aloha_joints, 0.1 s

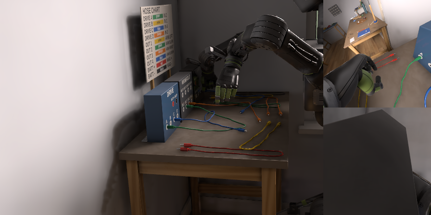R joints 110 30 -123 80 -98 91 -41, 576 -291 39, 14 5 -99, -1 -100 -5, 1, tips 18 35 105, 19 57 107, 6 45 63, -10 43 56, -22 41 51. L joints 137 45 -125 126 -88 104 -17, 399 283 137, 24 0 -97, 1 -100 0, 9, tips 18 -30 107, 18 -64 108, 7 -43 74, -10 -40 66, -21 -39 59. Torso joints 255. Base. Camera 143 1651 504, 32 -91 -26, -95 -31 -7
[2.393, 0.783, -2.189, 2.202, -1.535, 1.814, -0.301, 0.09, 0.018, -0.030, 0.107, 0.018, -0.064, 0.108, 0.007, -0.043, 0.074, -0.010, -0.040, 0.066, -0.021, -0.039, 0.059, 1.924, 0.529, -2.154, 1.394, -1.704, 1.588, -0.717, 0.01, 0.018, 0.035, 0.105, 0.019, 0.057, 0.107, 0.006, 0.045, 0.063, -0.010, 0.043, 0.056, -0.022, 0.041, 0.051, 0.255, 0.000, 0.000, 0.000]

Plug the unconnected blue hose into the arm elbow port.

[2.393, 0.783, -2.189, 2.202, -1.534, 1.814, -0.300, 0.09, 0.017, -0.029, 0.106, 0.017, -0.064, 0.108, 0.006, -0.044, 0.073, -0.010, -0.040, 0.066, -0.021, -0.039, 0.059, 1.925, 0.534, -2.155, 1.401, -1.705, 1.589, -0.714, 0.00, 0.021, 0.049, 0.099, 0.021, 0.044, 0.099, 0.006, 0.045, 0.063, -0.010, 0.043, 0.056, -0.021, 0.041, 0.051, 0.255, 0.000, 0.000, 0.000]
